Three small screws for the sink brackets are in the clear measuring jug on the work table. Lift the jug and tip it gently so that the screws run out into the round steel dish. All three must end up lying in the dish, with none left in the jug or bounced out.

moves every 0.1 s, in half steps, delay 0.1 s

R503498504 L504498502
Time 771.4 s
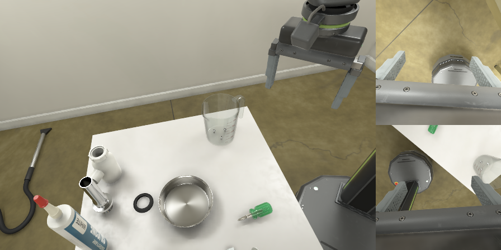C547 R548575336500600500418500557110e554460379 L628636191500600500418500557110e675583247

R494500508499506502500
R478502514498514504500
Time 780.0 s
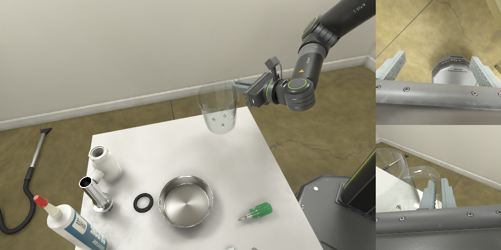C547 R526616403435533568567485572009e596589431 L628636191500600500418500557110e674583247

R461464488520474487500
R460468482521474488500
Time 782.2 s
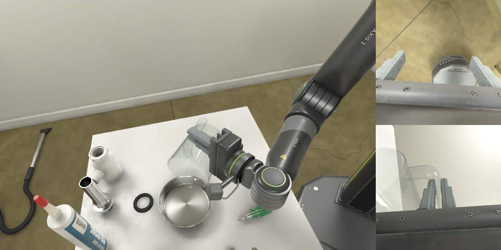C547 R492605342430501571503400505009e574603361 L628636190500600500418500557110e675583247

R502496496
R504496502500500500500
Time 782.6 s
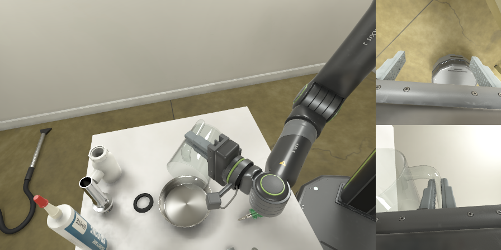C547 R491605340430500571501400502009e574603361 L628636191500600500418500557110e675583247

R497498492509502495500
R493500483515502492500
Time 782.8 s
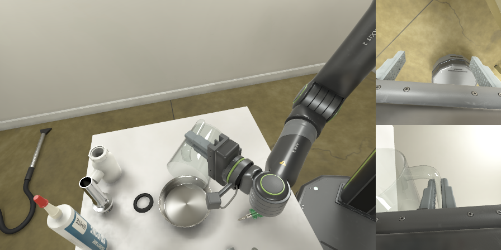C547 R491605340430500571500400500009e573602360 L628636191500600500418500557110e675583247

R492502480518502491500
R494502481515500492500
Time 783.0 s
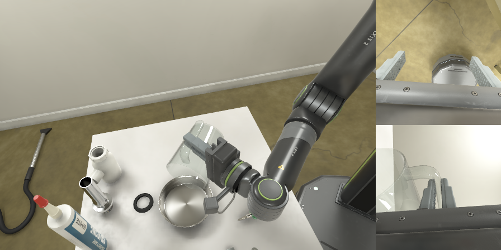C547 R490605338430498572497400494009e572601357 L628636191500600500418500557110e675583247

R495500482512498495500
R496500485512500495500
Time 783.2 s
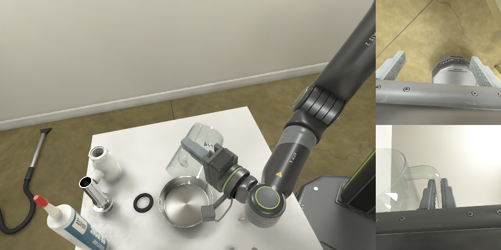C547 R489606336430496572494401489009e572601354 L628636190500600500418500557110e675583247

R495500487512500495500
R495498487509500495500
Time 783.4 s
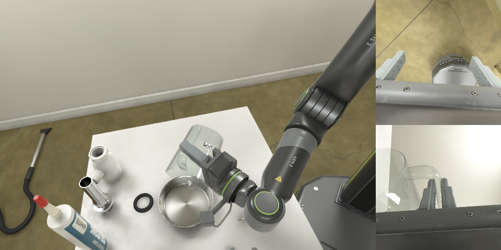C547 R488606334430494572492402484009e571600352 L628636191500600500418500557110e675583247

R495498487509500495500
R495500487509500495500
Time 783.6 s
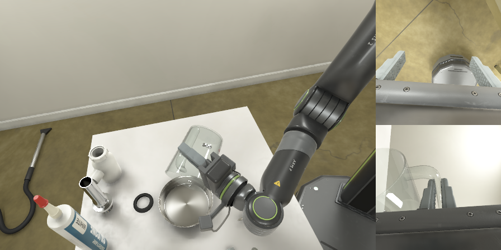C547 R487606332430493571490402481009e571599350 L628636191500600500418500557110e675583247

R495500487511500496500
R495498487511500496500
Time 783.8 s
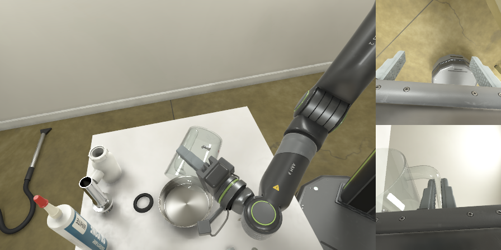C547 R486607330430491571488404476009e570598348 L628636191500600500418500557110e675583247

R497498487510500494500
R496496485510498494500
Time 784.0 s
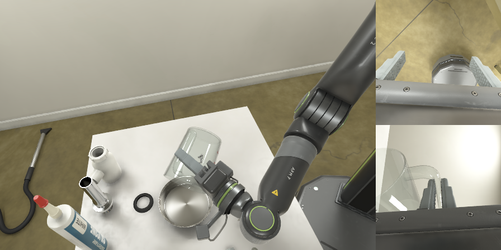C547 R486607329430490571487404474009e569597346 L628636190500600500418500557110e675583247

R496498485512498495500
R495498484513500495500
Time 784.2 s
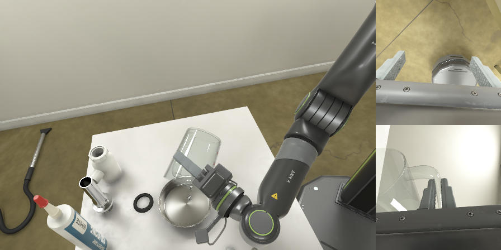C547 R485607327429489570485406470009e569596345 L628636191500600500418500557110e675583247

R495498484512500495500
R495500487509500495500
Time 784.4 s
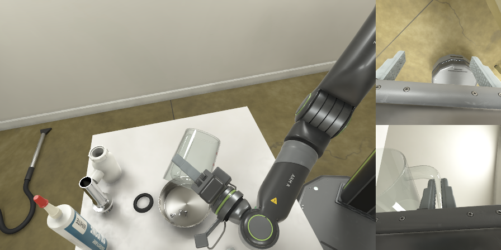C547 R484607325429487569483408465009e568595342 L628636191500600500418500557110e675583247

R499498493505500498500
hold
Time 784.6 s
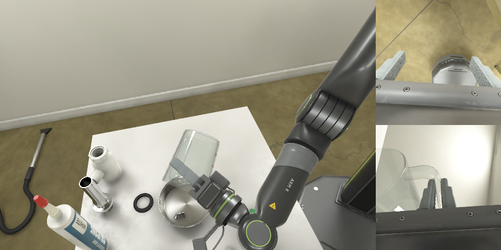C547 R483608324429486569482409463009e567594340 L628636190500600500418500557110e675583247

hold
hold
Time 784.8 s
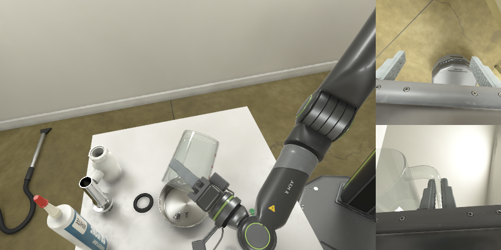C547 R483607324429486569482409463009e567594340 L628636190500600500418500557110e675583247

hold
R504496502
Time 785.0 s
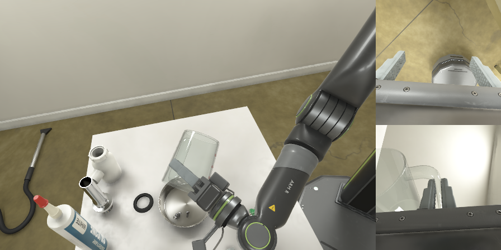C547 R483607324429486569482409463009e567594340 L628636191500600500418500557110e675583248

hold
hold
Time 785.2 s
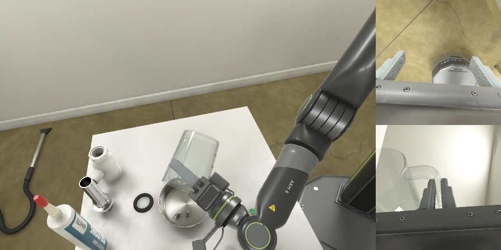C547 R483607324429486569482409463009e567594340 L628636191500600500418500557110e675583247

R511490514494500504500
R518484527485500508500
